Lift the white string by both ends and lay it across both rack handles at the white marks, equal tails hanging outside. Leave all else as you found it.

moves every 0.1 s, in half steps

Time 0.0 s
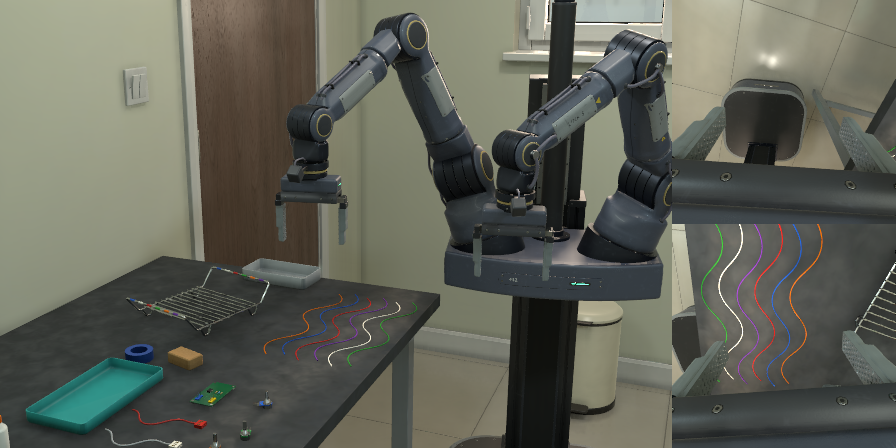C516 R490625648500600500402500521110e537530700 L582632616500600500402500521110e643537651

R502498501500500500497 L502498501500500500497
R503500500 L501500506
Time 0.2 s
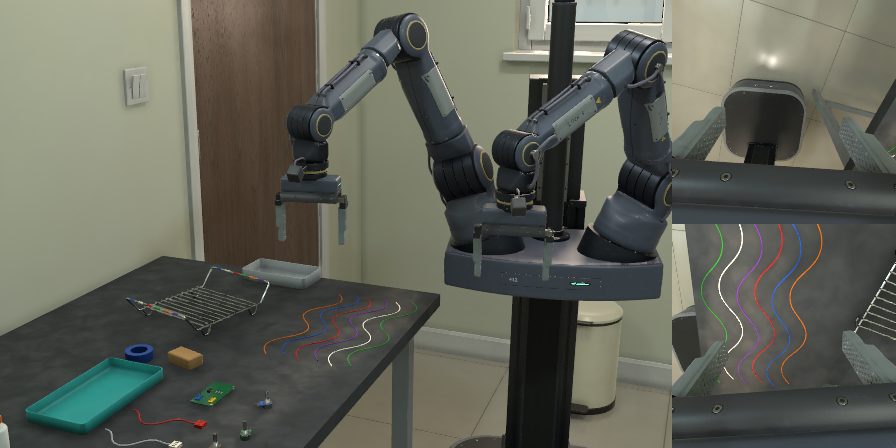C516 R490625648500600500402500522110e537530700 L582632616500600500402500521108e643537651

R505502494500498500489 L496500512500498500489
R507504485500496500500 L486502524500496500500
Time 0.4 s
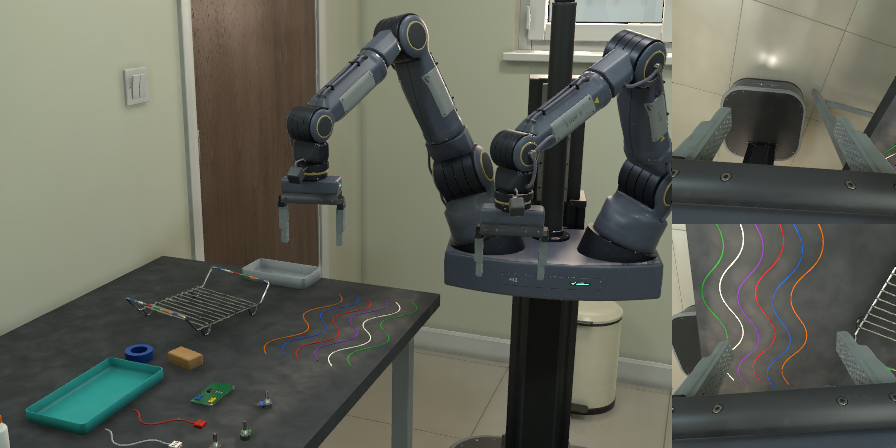C516 R490625647500600500402500521099e537530700 L581633618500600500402500521099e642537652

R507508475500494500486 L477502538500494500486
R509514463500490500500 L466506555500490500500
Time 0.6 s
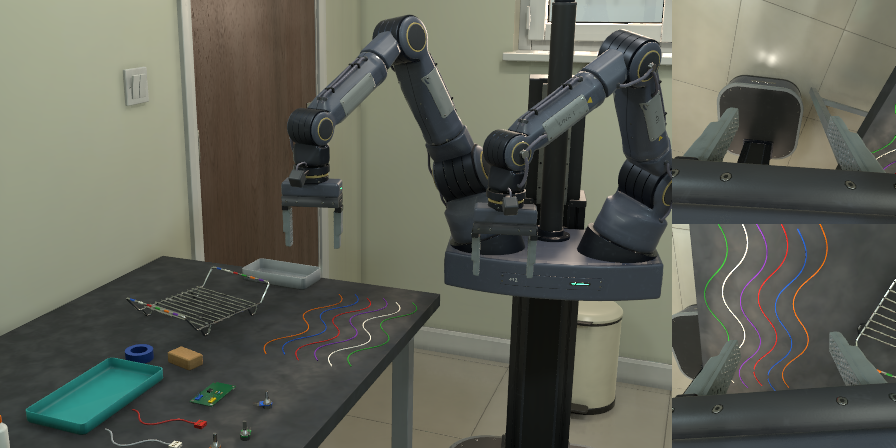C516 R491626644500600500402500518085e536531698 L578633622500600500402500518085e640537653

R513520452499488502482 L454508571499488502482
R515524443499486502500 L445512581499486502500
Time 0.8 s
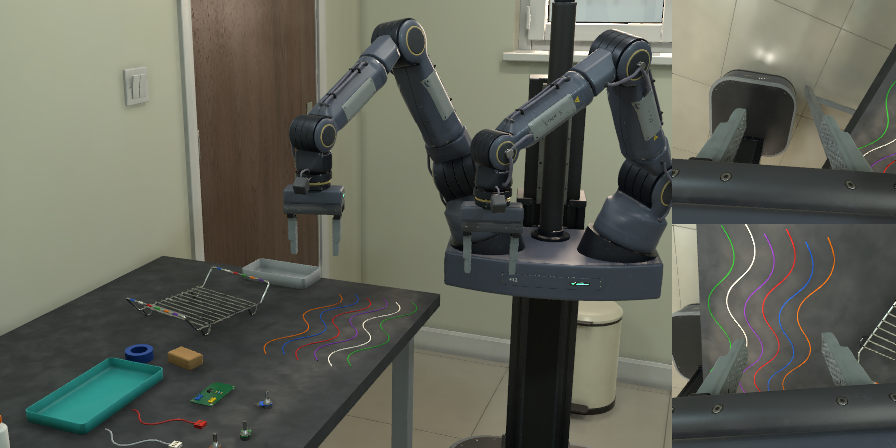C516 R492629639500600500401500514067e535532694 L573634630500600500401500513067e637537656

R516530436500484500479 L439514592500484500479
R516534436500482500500 L436516595500484500500
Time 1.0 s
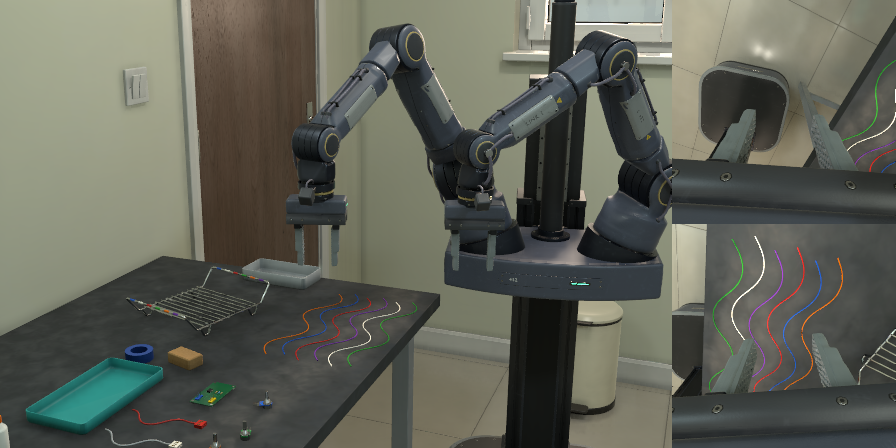C516 R493632632500600501400500507050e534535689 L566636639500600500400500507050e632538660

R517538437500482500480 L434520598502484501480
R516540441499482502500 L436522595502484501500
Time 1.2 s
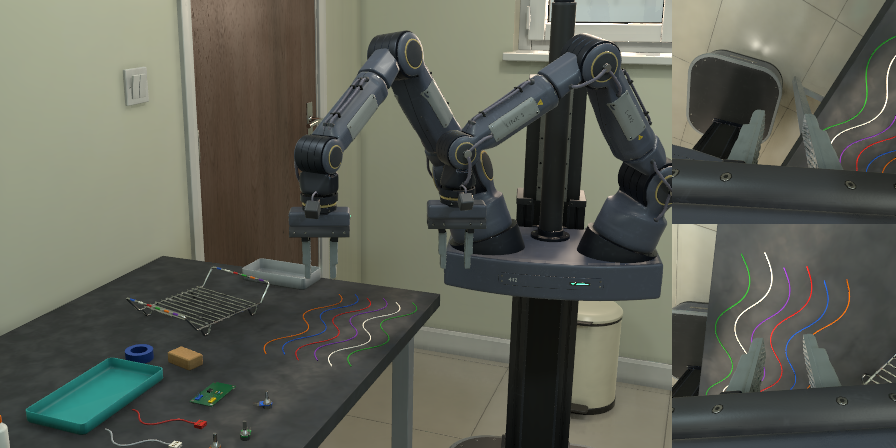C516 R495637625500600501400500501033e533538683 L559638649500600500400500502033e626539665

R516546441499482502500 L436526595500482500500
R511536458497488500500 L452522572499486502500e460524524
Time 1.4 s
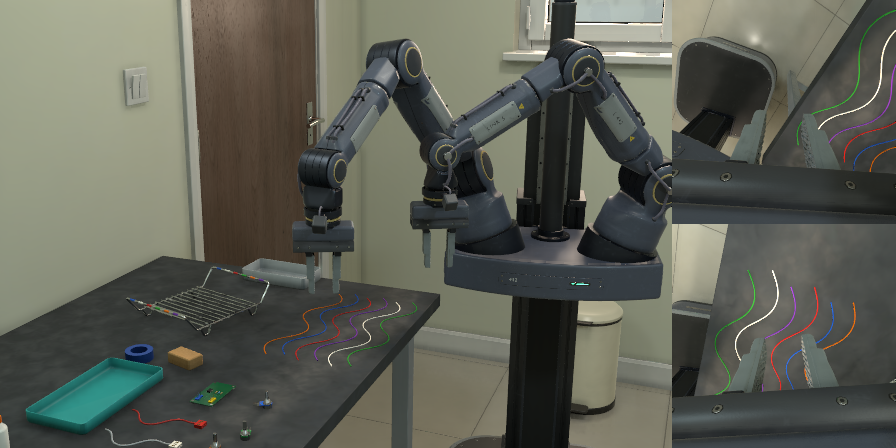C516 R496642619500600500400500494033e532541677 L552641659501600500400501495033e620542670

R507516482 L480510535e491516480
R503500497500500500500 Le509514448
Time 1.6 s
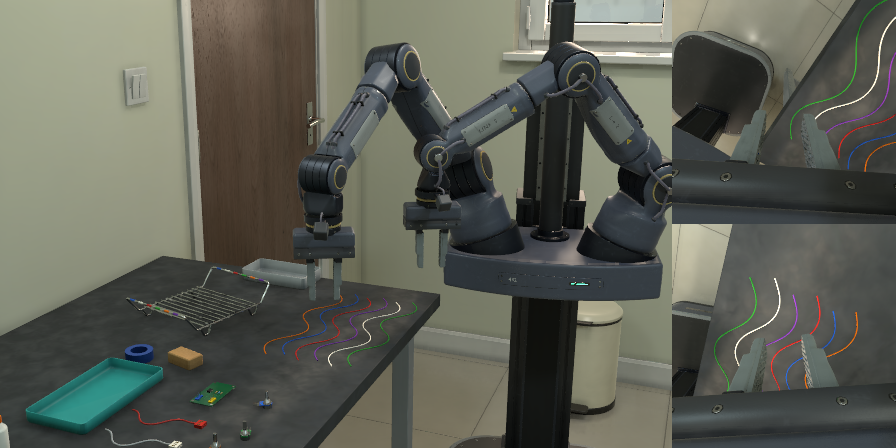C516 R497643618500600500400500494033e532543675 L550642661500600500400500494033e618544669

Le511516442
Le509520443
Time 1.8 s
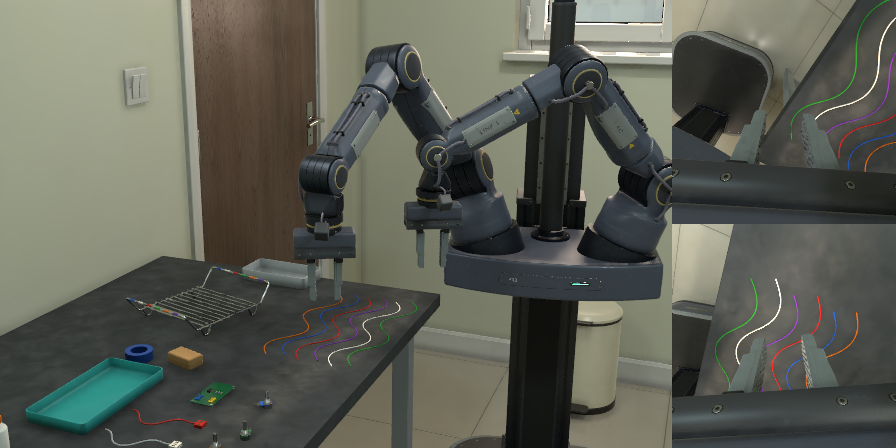C516 R497643618500600500400500494033e532543675 L551642661500600500400500494033e620545664

Le509524443
Le508528442
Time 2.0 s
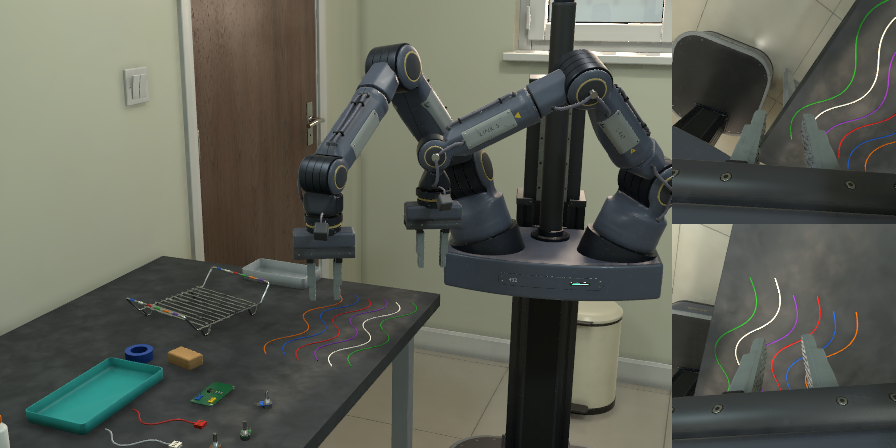C516 R497643618500600500400500494033e532543675 L551642661500600500400500494033e621547658

Le507532444
Le505536445
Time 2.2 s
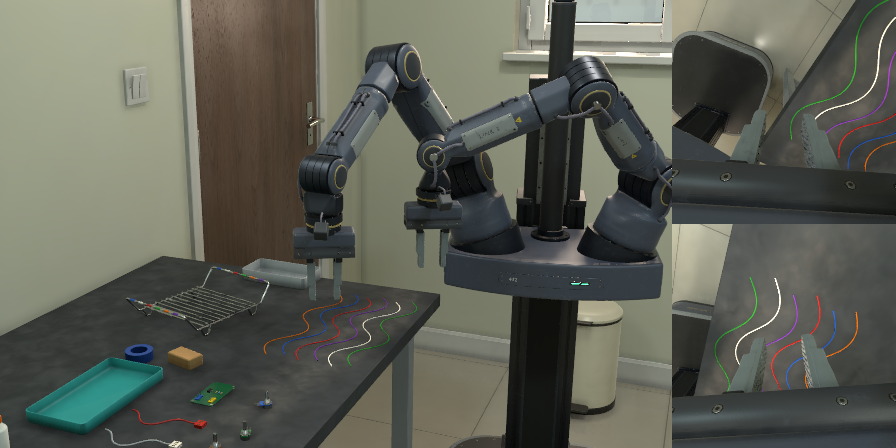C516 R497643618500600500400500494033e532543675 L551642661500600500400500494033e622550652

R504504498500498500485 L497504510500498500485e497540456
R507524482499492502500 L475518541500492500500e468538495
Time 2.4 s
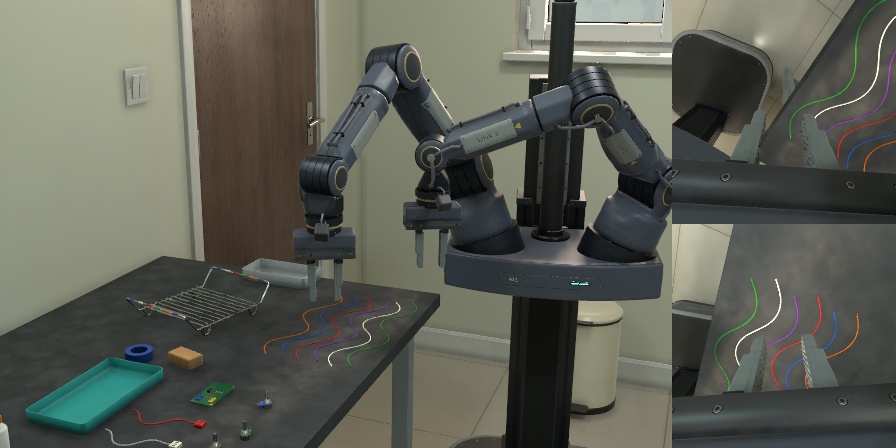C516 R497644617500600500400500493033e532543675 L550643662500600500400500493033e622554647

R509546466499486502500 L452534572503488500500e441538532
R509558463497484500500 L444548583506486499500e431544545
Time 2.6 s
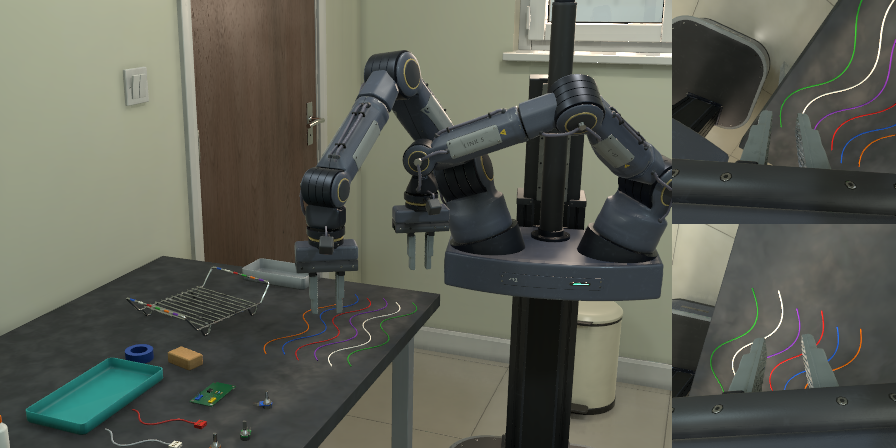C516 R498650613500600500401500487028e531546671 L544647671500600501401501488018e616558650

R509558469494484501500 L451554574507486501500e441554529
R509552479496486502500 L465556556504486501500e453560514
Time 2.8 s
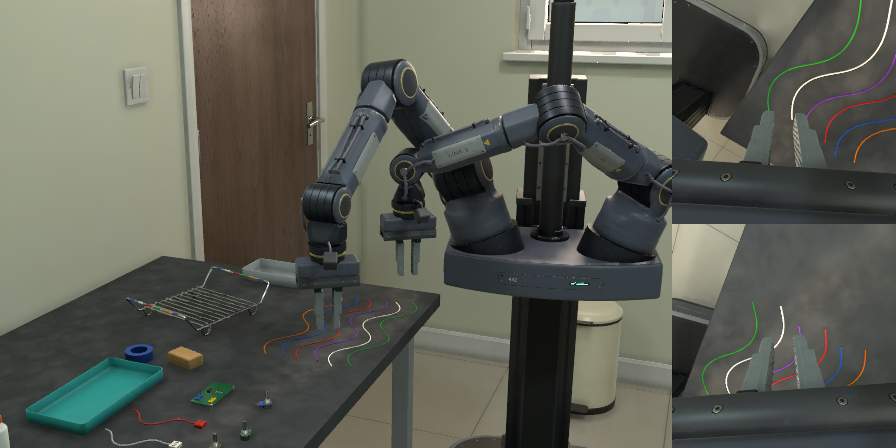C516 R498656610500600498402499482018e530550668 L539653677501600504402501483018e609564654

R507546488499488502500 L473556543502488501500e462554513
R503536493500490500500 L483550527497490500500e471544510
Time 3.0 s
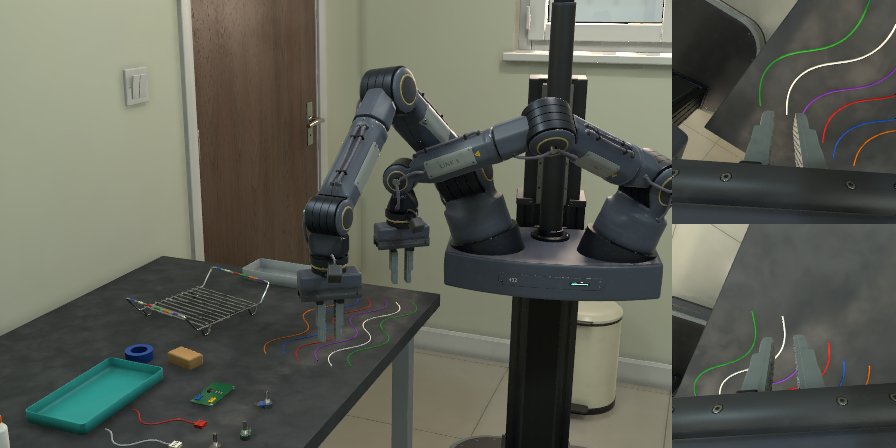C516 R499661609500600498403499478018e529553665 L536659681501600504402501478018e605569655

R504528498501494498500 L490542515494494501500e479536507
R503518500503496500500 L497530507493496502500e487528500
